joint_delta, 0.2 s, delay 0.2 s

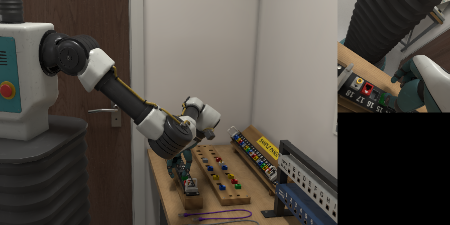R joints 1 49 95 84 -106 -104, 297 -396 69, 0 -1 -100, -41 91 -1, 12, tips 16 28 123, 15 68 126, 6 43 74, -10 40 66, -21 39 59. Torso joints 444. Base. Camera -981 -706 677, 93 25 -28, 26 -96 1

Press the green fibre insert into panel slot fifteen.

R507486478486495482506t498495502i500500500m500500500r500500500l500500500 B500500500
